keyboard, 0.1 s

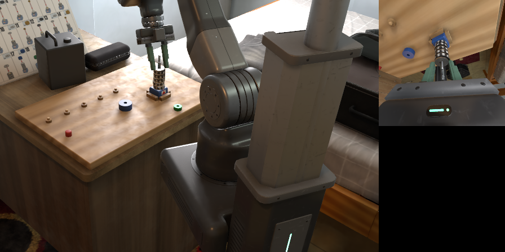R -54 662 1330, 19 91 -38, 89 0 45, 34. Base. Camera 797, 3 55 83, 100 -6 0

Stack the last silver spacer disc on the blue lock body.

> z21
